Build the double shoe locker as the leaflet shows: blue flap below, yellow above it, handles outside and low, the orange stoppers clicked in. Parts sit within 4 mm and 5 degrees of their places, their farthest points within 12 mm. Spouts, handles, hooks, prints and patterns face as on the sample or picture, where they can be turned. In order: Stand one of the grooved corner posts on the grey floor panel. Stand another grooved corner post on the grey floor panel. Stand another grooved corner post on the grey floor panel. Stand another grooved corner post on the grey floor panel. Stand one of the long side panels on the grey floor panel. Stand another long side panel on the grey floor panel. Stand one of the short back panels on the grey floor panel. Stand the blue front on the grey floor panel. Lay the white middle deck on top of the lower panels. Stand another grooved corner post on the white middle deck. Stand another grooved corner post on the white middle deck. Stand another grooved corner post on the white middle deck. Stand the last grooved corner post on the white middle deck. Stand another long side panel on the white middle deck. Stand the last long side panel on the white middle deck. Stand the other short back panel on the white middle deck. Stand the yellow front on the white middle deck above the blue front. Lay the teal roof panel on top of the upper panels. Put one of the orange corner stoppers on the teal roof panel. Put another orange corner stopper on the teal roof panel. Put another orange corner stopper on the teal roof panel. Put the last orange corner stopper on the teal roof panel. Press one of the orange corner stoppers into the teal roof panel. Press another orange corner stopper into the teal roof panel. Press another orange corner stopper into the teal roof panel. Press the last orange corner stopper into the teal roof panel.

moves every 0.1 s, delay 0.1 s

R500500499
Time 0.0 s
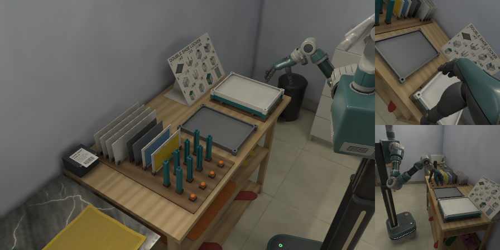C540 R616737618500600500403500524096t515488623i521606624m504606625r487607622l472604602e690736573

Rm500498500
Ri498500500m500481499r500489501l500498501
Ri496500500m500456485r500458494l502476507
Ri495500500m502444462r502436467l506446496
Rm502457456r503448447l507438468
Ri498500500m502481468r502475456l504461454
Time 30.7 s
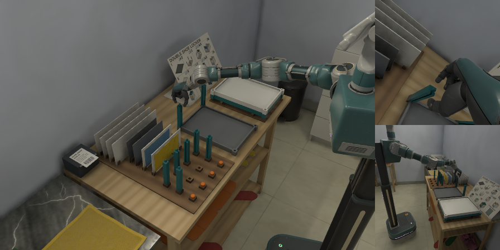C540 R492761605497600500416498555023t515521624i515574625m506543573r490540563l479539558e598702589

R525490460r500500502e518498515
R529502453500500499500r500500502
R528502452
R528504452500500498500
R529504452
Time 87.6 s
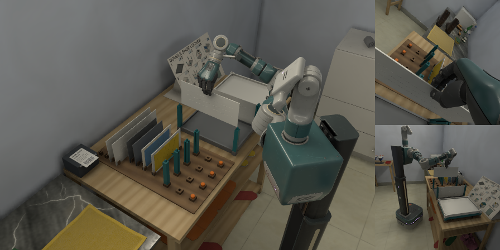C540 R525728583496600496445495417000t515539624i524552625m507551626r490541563l479538555e604709569

hold
hold
R498500499
hold
hold
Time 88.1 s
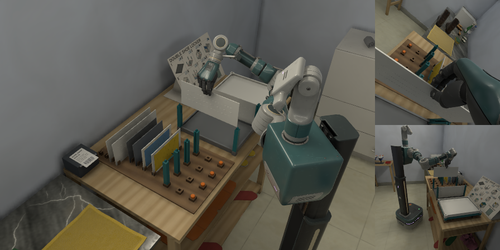C540 R525728583496600496445495417000t515539624i524552625m507551626r490541563l479538555e604709569

hold
R499502501500497500500
R499505503501496500500e495493503
R499508502501497500500e499490502
R500509500e501492501
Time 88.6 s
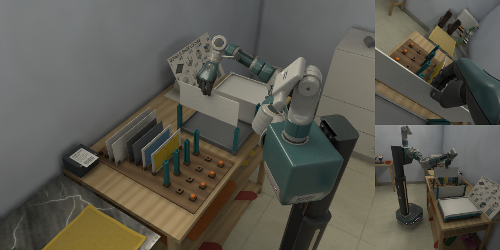C540 R524730584497600496448495415000t515539624i524552625m507551626r490541563l479538555e603708569

R500506498e501497500
hold
hold
hold
R500502500500499500500
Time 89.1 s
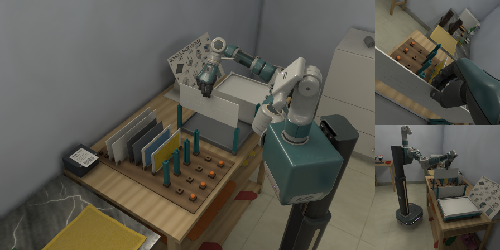C540 R524732584497600497448495415000t515539624i524552625m507551626r490541563l479538555e604706569

R500504500
R500505499
R500504499
R500502499
hold
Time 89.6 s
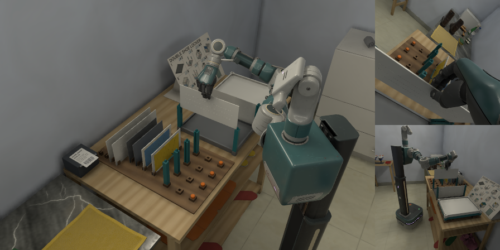C540 R525734584497600496449495414000t515539624i524552625m507551626r490541563l479538555e604706569

hold
R499507498
R499516498
R500525498
R500530499
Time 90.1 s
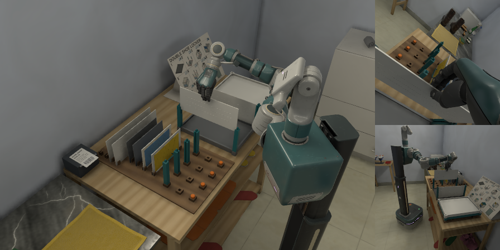C540 R524739584497600496449495414000t515539624i524552625m507551626r490541563l479538555e604707569

R499534499
R499535499
R499536498
R500535498
R500531498
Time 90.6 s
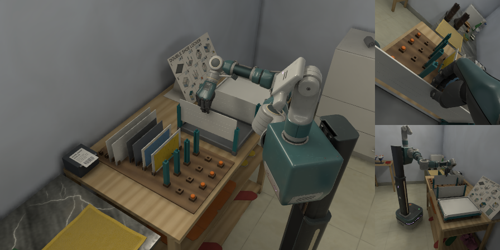C540 R524757584497600497449495414000t515539624i524552625m507551626r490541563l479538555e606710568

R499525499
R499517499
R499511499
R500505499
hold
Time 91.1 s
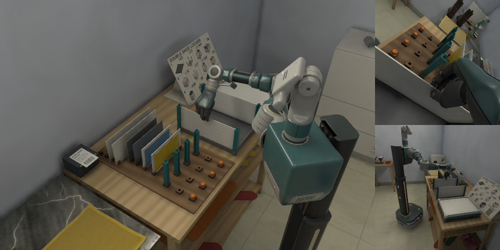C540 R524767584497600497449495414000t516539624i524552625m507551626r490541563l479538555e605713568

R499501499499500500500
hold
R499501499500500500500
Rt502522491i498491497m499488494
Rt501508498i499497499m499496498
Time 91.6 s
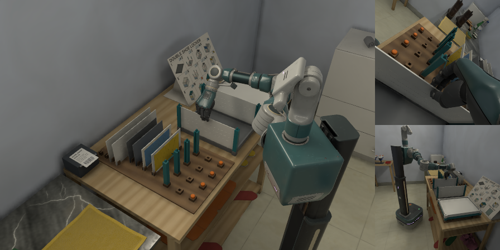C540 R524767584496600496449495414000t516539624i524552625m507551626r490541563l479538555e605713568

Rt500499500i500501500m499500500
Rt499499500m498501500
Rt499499500i500502500m500502500
Rt500498500i500502500m500503500
Rt500495499i500506499m500507499l500500501
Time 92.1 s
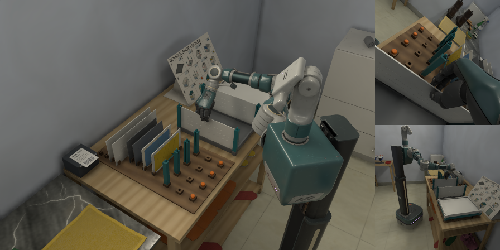C540 R524768584496600496449495414002t516537625i524554625m507553626r490541563l479538555e605713568

Rt500489499i500512500m499514499r500500502l500500503
Rt500486500i500516501m499516500
Rt499490500i500512501r500500502l500501503
Rm500506500r500500502
hold
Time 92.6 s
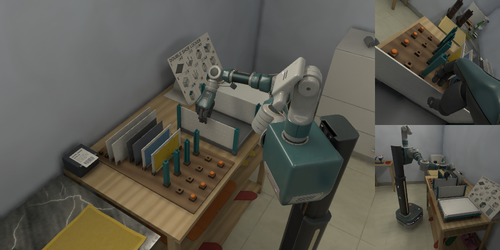C540 R524768584496600496449495414032t515523624i524570625m506570626r490541565l479538558e605713568

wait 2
R500498499
R500489499
R499479498500501500500
R493472497500504500500
R485472495500509499500e496497502
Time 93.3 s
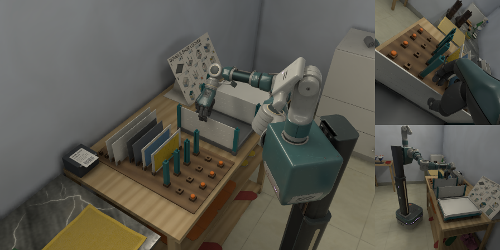C540 R524764584496600496448495415034t515522624i524571625m506571625r490541566l478539559e605712568

R475482493500514499500
R469494492500518498500
R467502491500520498500
R466503491501520499500
R467503491501520499500
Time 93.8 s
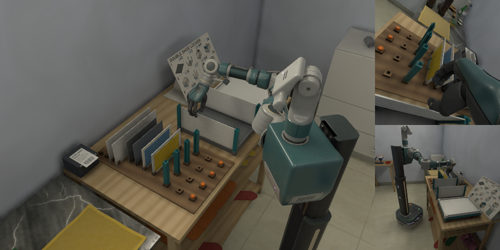C540 R512756581498600496429496430034t515522624i524571625m506572625r490541566l478539559e603710569

R467502491501520499500
R467502491500520499500
R467502492500520500500e485495505
R467502492501520499500e483495505
R467502492501520499500
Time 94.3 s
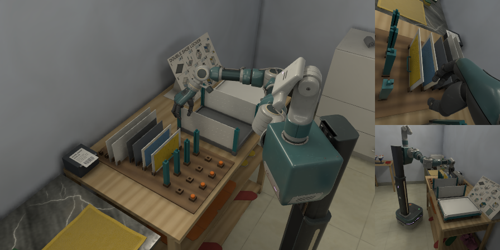C540 R495758578499600497409498459034t515522624i524571625m506572625r490541566l478539559e596706572

R467502491501520499500
R467503492501520499500
R467502492501520499500
R467502492500520499500
R467501492500520500500
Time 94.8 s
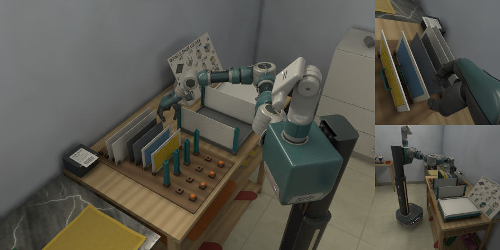C540 R478760574501600499400501493034t515522624i524571625m506572625r490541566l478539559e584701574

R468502492501521500500
R468502492501521499500
R468502492500520499500
R467501492500520499500
R469501492501520499500
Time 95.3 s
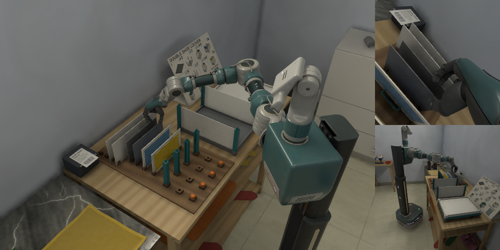C540 R461761570502600498404502528034t515522624i524571625m506572625r490541566l478539559e566698575

R473501493501517499500
R478502494501514500500
R486504496500510500500
R492506497500506500500
R498505499
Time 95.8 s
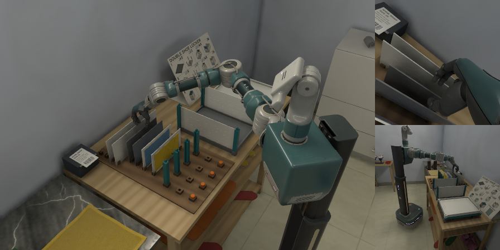C540 R447763567503600498415504553034t515522624i524571625m506572625r490541566l478539559e549697571

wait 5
R502499499
hold
hold
hold
R502504500500501500500t500504500i500495500m500495500
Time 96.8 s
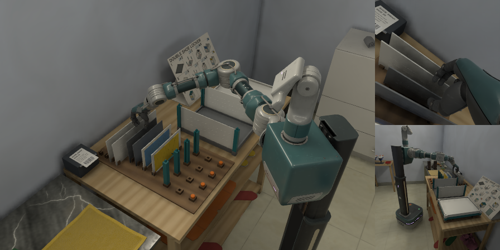C540 R446764567503600498416504554034t515522624i524571625m506572625r490541566l478539559e547697571

R502511500
R502516500t500504500i500495500m500495500
R501516500501500501500t500503500i500495500m500495500
R502513499t500503500i500495500m500495500
R502509499i500495500m500495500
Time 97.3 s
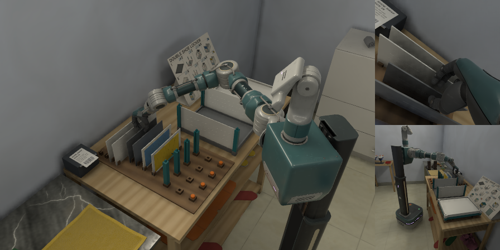C540 R447771567502600498417503555023t515527624i524564625m506565625r490541566l478539559e546698570

R502505499t500503501i499495500m500495500
R501501499500500500500t500503500i499495500m500495500
Rt500504500i500494500m500495500
Rt500505500i500494500m500495500
Rt500505500i500494500m500495500
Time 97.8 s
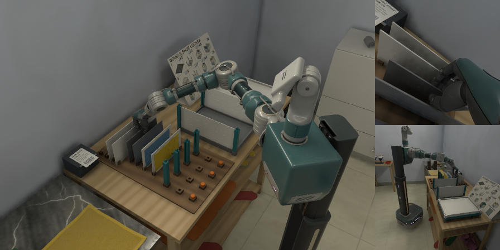C540 R447773567503600498417503555011t515531624i524556626m506557626r490541566l478539559e546698570

Rt500505500i500495500m500494500
Rt500505500
Rt500505500
R501499499t501509497i499495498m500496497
Rt503524489i496487494m499489493r500500497l501501498
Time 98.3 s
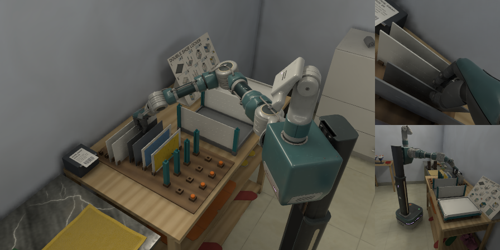C540 R447773567502600498417503555001t515536625i524552626m506552626r490541566l478539559e546698570

Rt504530485i495483492m498485491l501499495
hold
hold
Ri496485493
hold
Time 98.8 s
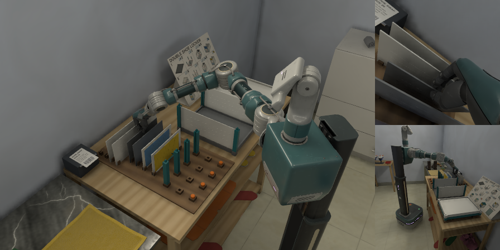C540 R447773567502600498417503555000t515538624i523550625m507551625r490540563l479538554e546698570

hold
hold
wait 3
R501491499
R501482499
R502472499
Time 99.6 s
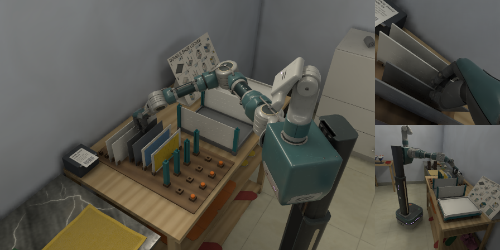C540 R447771567502600498417503556000t516537624i527549625m507550625r490540563l479538554e546698570

R502465498
R502455499
R502448500
R505444503
R510445508
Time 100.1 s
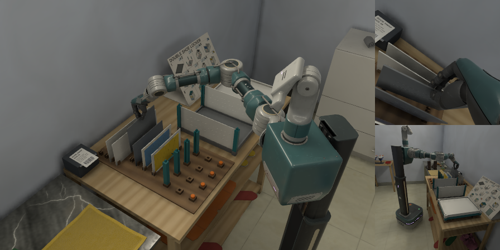C540 R447750567502600498417503555000t516538624i527548625m508551625r490540563l479538554e550696571

R518451516
R526459524
R533471532501500501500
R537481536501500502500
R540489538
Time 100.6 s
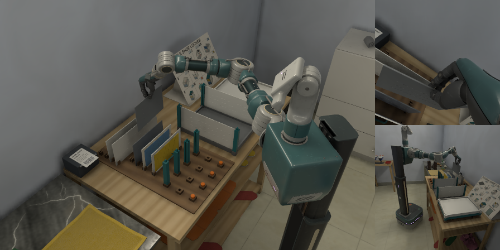C540 R458729579501600499417501555000t516538624i527548625m508551625r490540563l479538554e559696574

R540493539501500501500
R540495539501500501500
R540495540501501501500e529524498
R540495540501501502500e526527497
R540496539501500502500e525522496
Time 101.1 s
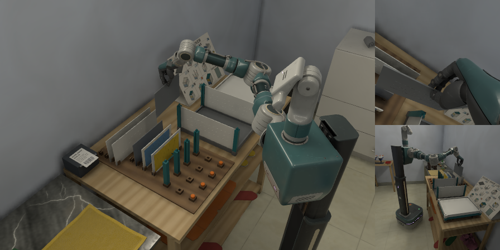C540 R478726600499600501417498556000t516538624i527548625m508551625r490540563l479538554e578701575

R541496540e524511496
R540494539501500501500e518507497
R539494539502500501500e515507497
R537495537502500501500
R532500532501500501500
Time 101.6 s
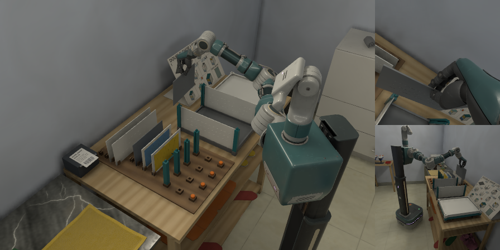C540 R498724622496600503417495556000t516538624i527548625m508551625r490540563l479538554e589709573

R526505525
R515509514
R506511504
R500508499
hold
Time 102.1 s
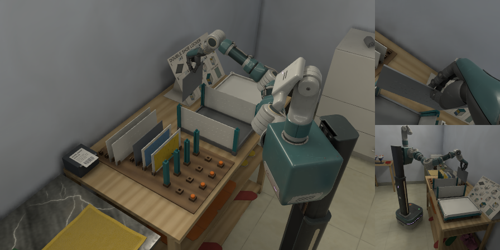C540 R508727631496600503417494556000t516538624i527548625m508551625r490540563l479538554e594710572

hold
hold
hold
hold
R499499498
R499499498501500501500
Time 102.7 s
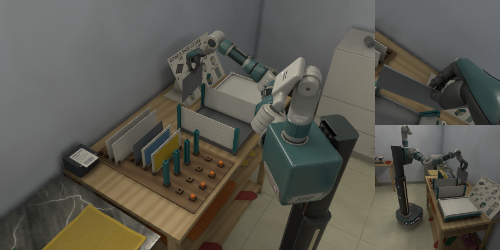C540 R507728631496600504417494556000t516538624i527548625m508551625r490540563l479538554e594710572

R499499498
hold
hold
R500500499500502500500
R500500499501504499500
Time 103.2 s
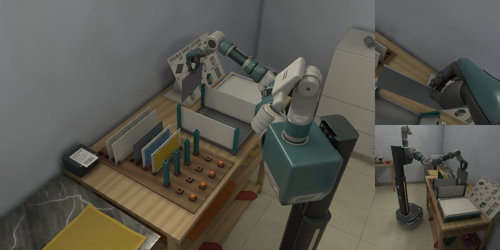C540 R507728631495600504417493556000t516538624i527548625m508551625r490540563l479538554e594711571

R500501500501505499500
R499501500501506499500
R499503500501506499500
R499505500502505499500
R500507499
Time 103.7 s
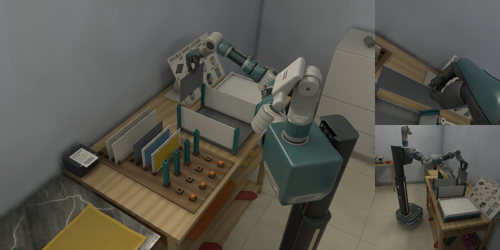C540 R507729632496600506423493563000t515538624i527548625m508551625r490540563l479538554e594710572

R501508499
R501505499
hold
hold
R499501498
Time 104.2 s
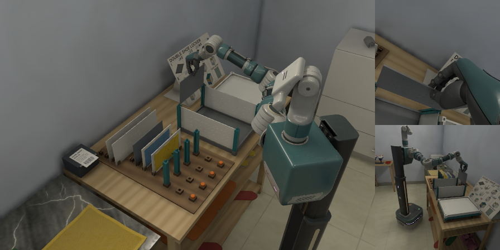C540 R507732632497600507424493565000t515538624i527548625m508551625r490540563l479538554e595710571

R498502499499500499500
R498504499
R499504499
hold
hold
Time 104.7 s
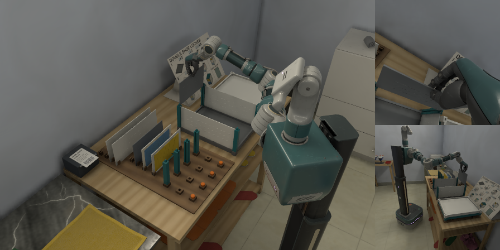C540 R506734632498600506424494565000t515538624i527548625m508551625r490540563l479538554e595710571

hold
R500507498
R500516499e500505499
R500525499e501509498
R500530499
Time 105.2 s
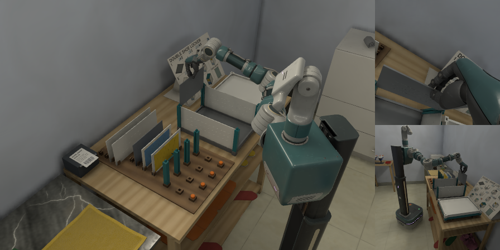C540 R506737632498600506424494565000t515538624i527548625m508551625r490540563l479538554e595711571

R500534498
R500536499
R500536499
R500535499e497509499
R500530498
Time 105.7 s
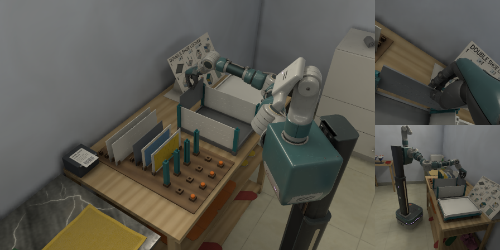C540 R506754632498600506424495565000t515538624i527548625m508551625r490540563l479538554e597715570

R500525498
R500518498
R500512499
R500505499
hold
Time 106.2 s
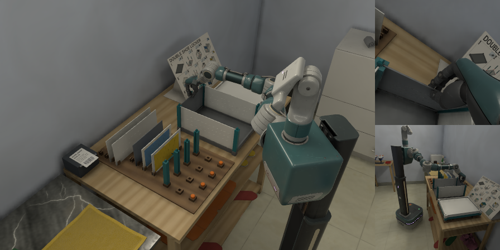C540 R506767632498600507424494565000t515538624i527548625m508551625r490540563l479538554e597717569

hold
Rt503522490i494490495m498489494
Rt501508497i498497498m499496498
Rt500499500i500501500m500501500
Rt500499500i501501500
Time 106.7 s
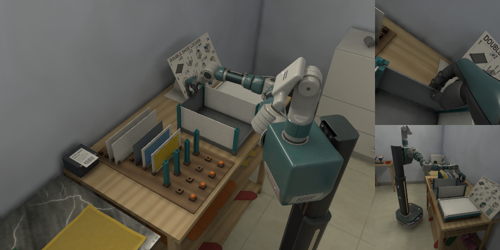C540 R506767632498600507424494565000t515537624i526549625m508551625r490540563l479538554e597717569

Rt500499500i501502500m500502500
Rt500498500i501502500m500502500
Rt500495500i502508500m500507500l500500501
Rt500490500i500514501m499513500r500500502l500500502
R500499498t500493500i498512500m499511500
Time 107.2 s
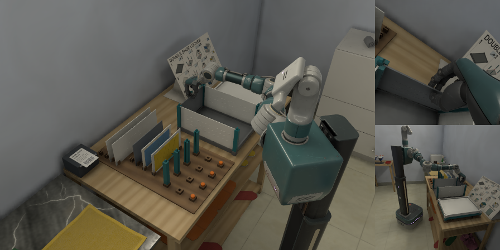C540 R506767632498600506424494565008t515532624i528554625m508556625r490540563l479538555e597718569

Rt500498500m498506500r500500502l500501503
Ri497503500l500501503
Rr500500501
R500498499
R500488499i499500500l500500501
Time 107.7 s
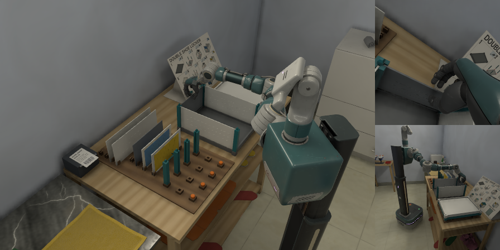C540 R506767632498600506424494565022t515528624i524565625m506565625r490540566l479539559e597718569

R500477498
R500467498e497495502
R500464498e495495503
R500469499e495495503
R500479499
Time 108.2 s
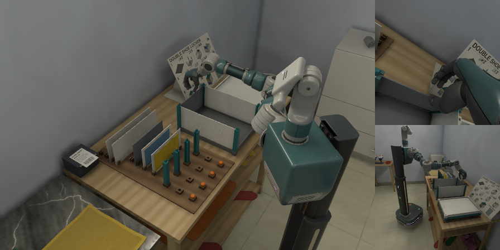C540 R506754632498600506424494565022t515528624i524565625m506565625r490540566l478539559e597715570

R500489499
hold
hold
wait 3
B501506500
B502518500
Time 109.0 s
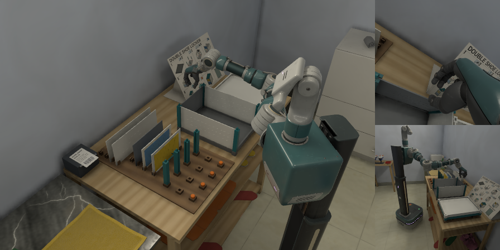C540 R506750632498600506424494565022t515528624i524565625m506565625r490540566l478539559e597714570

B504532500
B506545500
B507555500
B508562500
B509566500
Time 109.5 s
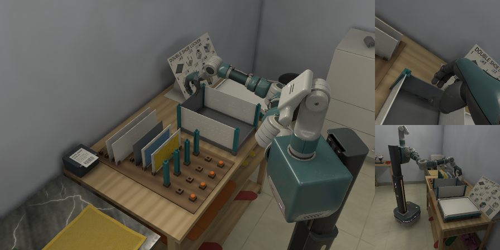C540 R508750612498600506424494565022t515528624i524565625m506565625r490540566l478539559e598714553

B509567500
B509566500
B508561500
B507555500
B506546500
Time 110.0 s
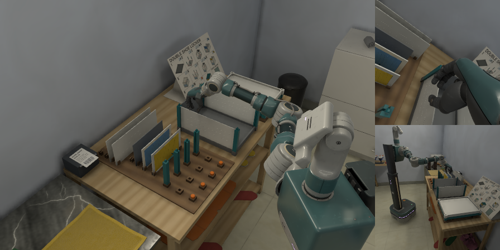C540 R509750578498600507424494565022t515528624i524565625m506565625r490540566l478539559e600714519

B505535500
B503522500
B501509500
hold
hold
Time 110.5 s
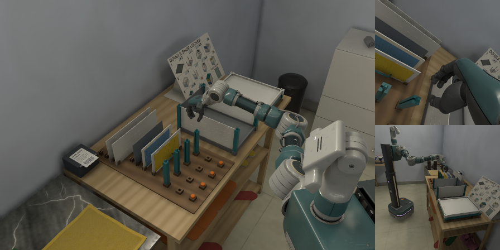C540 R510750565498600507424494565022t515528624i524565625m506565625r490540566l478539559e600714503

hold
hold
hold
hold
hold
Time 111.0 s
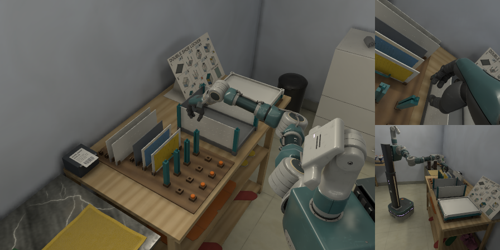C540 R510750565498600506424494565022t515528624i524565625m506565625r490540566l478539559e601714503

hold
hold
R491502496t500497500i500503500m500504500
R480505494499499500500t500494500i500506500m500506500
R466509491499497499500m500506500
R457512489499497499500
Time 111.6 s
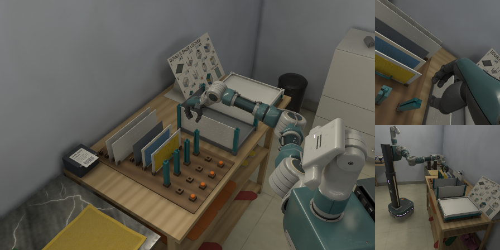C540 R506751564498600506424495564027t515526624i524568625m506568625r490540566l478539559e598714504

R451514487498497499500
R449515487498497500500
R449514487498496500500
R451513487499496500500
R458511489499497500500
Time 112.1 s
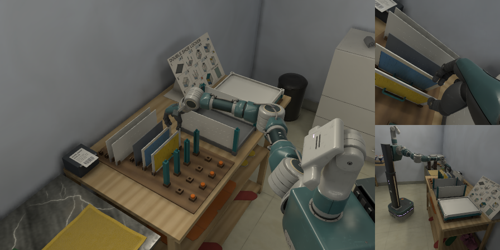C540 R482759559499600502420498560034t515523624i524571625m506571625r490540566l478539559e578706507

R466509491499498500500
R477505493
R485503494500499500500
R494501496
hold
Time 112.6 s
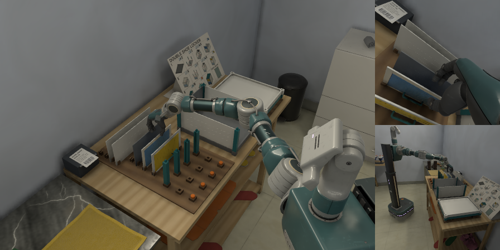C540 R465763555500600500417500557034t515523624i524571625m506571625r490540566l478539559e561699506

hold
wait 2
R503499497
hold
hold
R503499498
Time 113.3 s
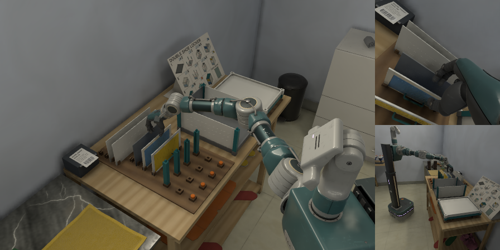C540 R465764554500600500417500556034t515523624i524571625m506571625r490540566l478539559e560699506

hold
hold
R502504499t500504500i500496500m500495500
R502510500500499501500
R503515500t500504500i500496500m500495500
R503515500t500504500i500496500m500495500
